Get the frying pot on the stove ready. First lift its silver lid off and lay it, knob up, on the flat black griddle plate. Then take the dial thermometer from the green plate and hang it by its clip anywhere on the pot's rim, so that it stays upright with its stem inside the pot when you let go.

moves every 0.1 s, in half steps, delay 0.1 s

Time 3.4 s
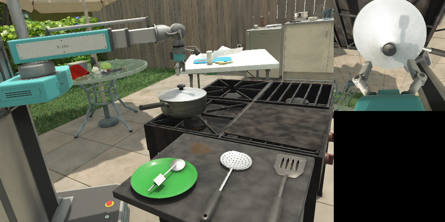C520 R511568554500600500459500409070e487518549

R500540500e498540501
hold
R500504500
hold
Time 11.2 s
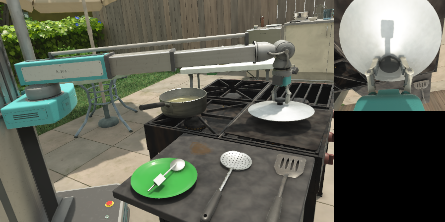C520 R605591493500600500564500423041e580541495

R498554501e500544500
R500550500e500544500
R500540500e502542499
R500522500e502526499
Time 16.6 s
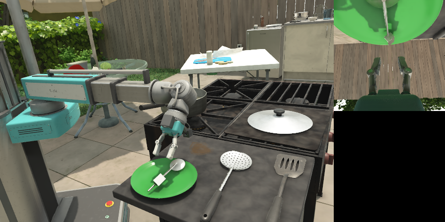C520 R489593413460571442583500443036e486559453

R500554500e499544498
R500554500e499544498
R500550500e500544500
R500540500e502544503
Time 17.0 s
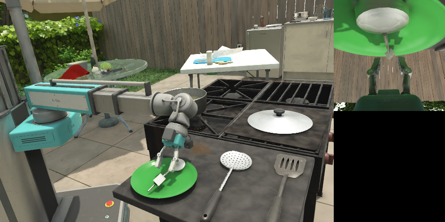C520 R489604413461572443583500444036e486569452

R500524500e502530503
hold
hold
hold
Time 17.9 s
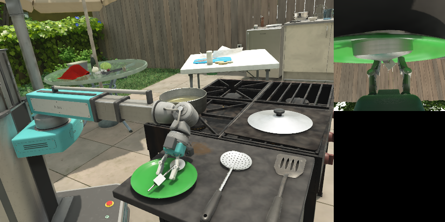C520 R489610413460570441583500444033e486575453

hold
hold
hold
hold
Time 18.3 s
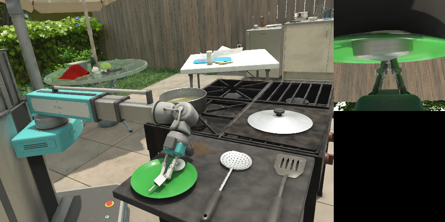C520 R489610413460570441583500444005e486575453

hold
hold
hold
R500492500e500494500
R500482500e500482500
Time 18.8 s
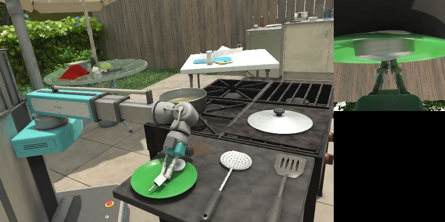C520 R489610413460570441583500443004e486575453

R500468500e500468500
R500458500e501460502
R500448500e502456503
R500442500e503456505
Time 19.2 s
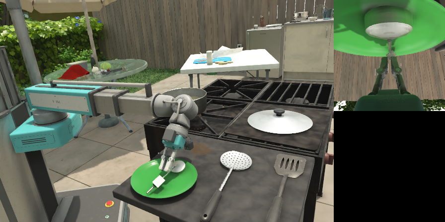C520 R489602413460570441583500444005e486569453

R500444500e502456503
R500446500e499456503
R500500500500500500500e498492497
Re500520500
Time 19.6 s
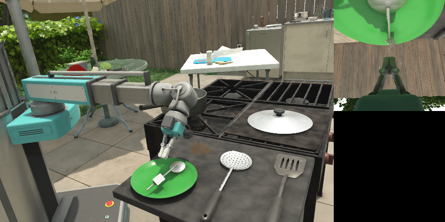C520 R489592413459569440583500443000e487559453

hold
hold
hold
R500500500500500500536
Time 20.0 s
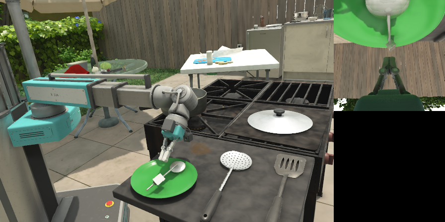C520 R489595413459569440583500443000e487562453

hold
R499500498502500499500
R500502496502502499500
R498504494502502499500
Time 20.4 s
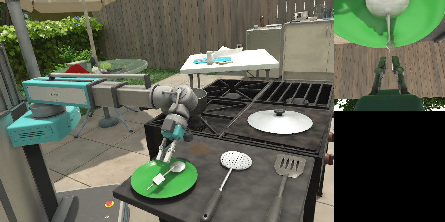C520 R489595412459570441582500443016e487562453

R500504496502502499500
R498502497
hold
hold
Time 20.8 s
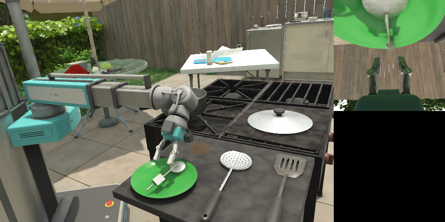C520 R489596411459571442582500442036e487562451

R500500500500500500500
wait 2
R500510500e500510500
R500528500e500528500
R500542500e500540500
R500548500e499544498
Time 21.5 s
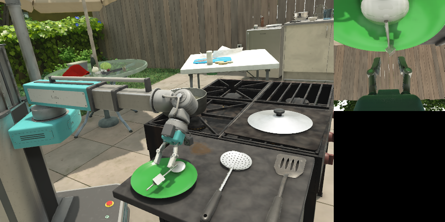C520 R489600411459571442582500442036e487564451

R500546500e500544500
R500536500e500536500
hold
R500502500
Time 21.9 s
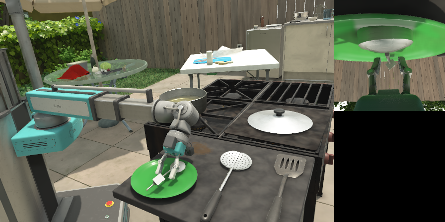C520 R489609411459571442582500442036e487574451

hold
hold
hold
R500500500500500500464
hold
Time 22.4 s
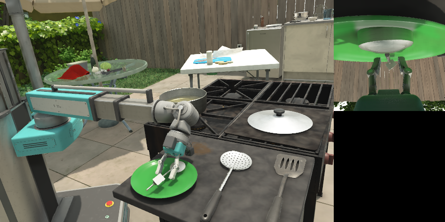C520 R489608411459571442582500442036e487574451

hold
hold
hold
hold
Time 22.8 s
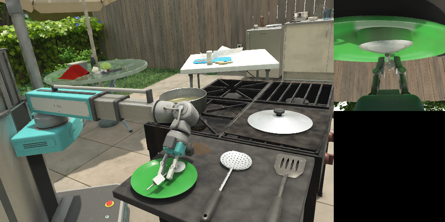C520 R489608411459571442582500442014e487574451

hold
hold
hold
hold
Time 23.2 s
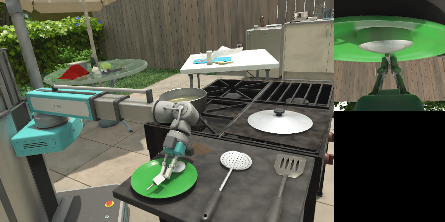C520 R489608411459571442582500442004e487574451

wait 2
R500498500
R500490500e500490500
R500478500e500476500
R500464500e500464500
R500452500e501458502
R500442500e502456503
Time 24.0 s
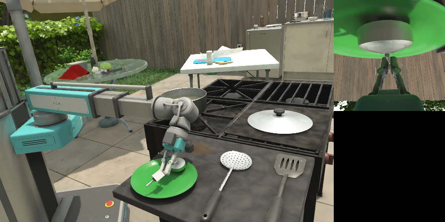C520 R489604411459570442582500442004e487570451

R500444500e502456503
R500446500e501456502
R498446501e499456503
R498448501e498456501
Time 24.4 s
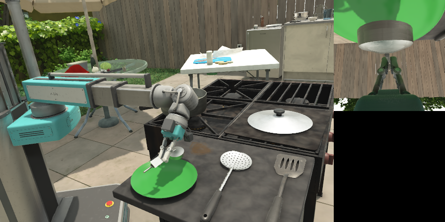C520 R489593411458569441582500442004e487560452

R500450500e500456500
R500448500e500456500
R500448500e500456500
R500448500e500456500
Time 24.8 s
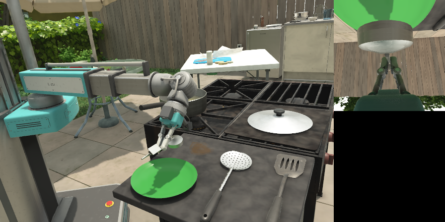C520 R489583411458569441582500442004e487550452

R500450500e500456500
R500448500e500456500
R500450500e500456500
R500460500e498456497
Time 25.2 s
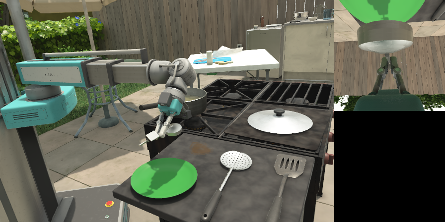C520 R489573411458569441582500442004e487540452

R500474500e498470497
R500488500e499488498
hold
hold
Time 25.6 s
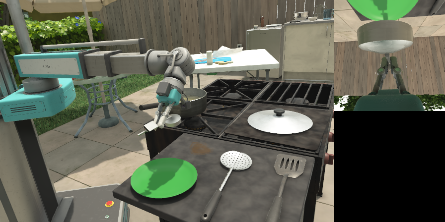C520 R489567411459571442582500442004e487533451

R505504508503498498500
R514508522508496497500
R525514543513494499500
R537520562519490497500
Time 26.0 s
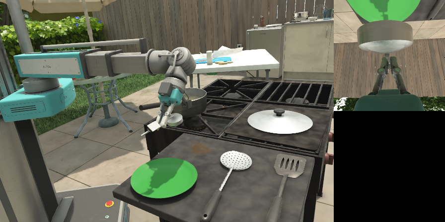C520 R491569415461573444583501444004e487533453

R545526578528488496500
R546530587534488494500
R547530591536486493500
R544526591536486493500
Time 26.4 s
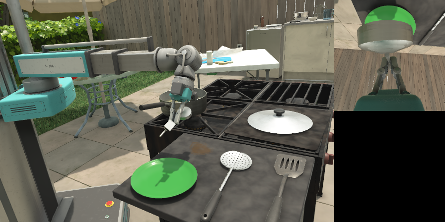C520 R501574432468585457588510453004e493533461

R540522588537486495500
R538520589537486495500
R534516590536486496500
R534514590536486496500
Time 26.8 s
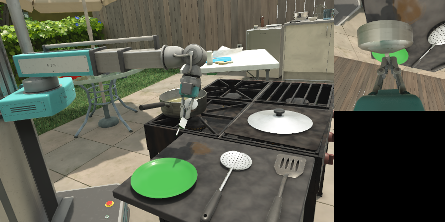C520 R509579452474594478592518466004e497533469

R531510589536484496500
R531506589537484495500
R528502589537486495500
R527498587536486496500
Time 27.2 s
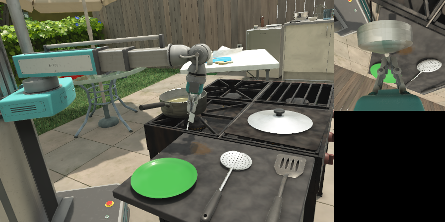C520 R516581471478598500596522483004e502533477

R526496588536484496500
R525492586534484494500
R523488587536484493500
R521484589536484496500
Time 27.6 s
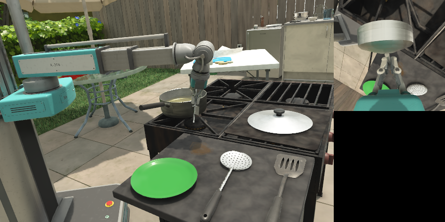C520 R521580490480595523598521500004e506533484

R522482586536484496500
R522480586534482494500
R518476584534482494500
R516474585534484494500
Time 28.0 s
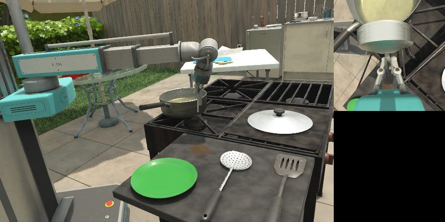C520 R526576509478588543597516517004e511533491

R519472585534484494500
R519470585534482494500
R518470584533482496500
R516472577528484496500
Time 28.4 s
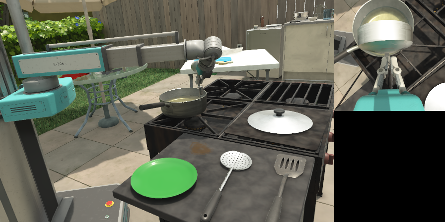C520 R530570527475576560594506533004e516533499

R518480565519486497500
R516488551512490500500
R514494536504494500500
R509498521502496499500
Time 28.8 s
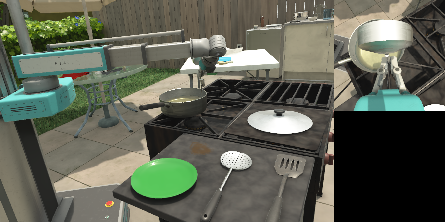C520 R533566541470568567591500542004e522533508

R504498509
hold
hold
hold
hold
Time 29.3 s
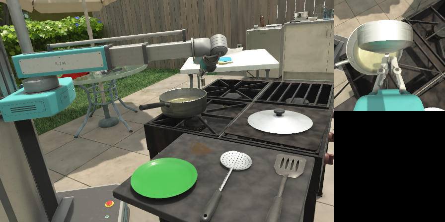C520 R534566543469568567590499543004e524533511

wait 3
R500504500
R500518500e502518499
R500534500e500534500
R500544500e500542500
R500544500e502544499
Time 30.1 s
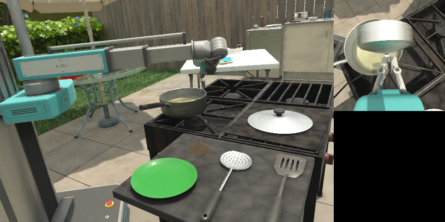C520 R534570543469568566590499543004e524537511

R500534500e502536499
R500518500e502520499
hold
hold
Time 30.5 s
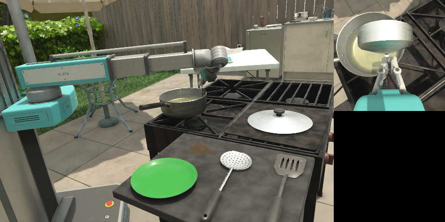C520 R534577543469568567590499543004e524544511

hold
R502498499
hold
hold
hold
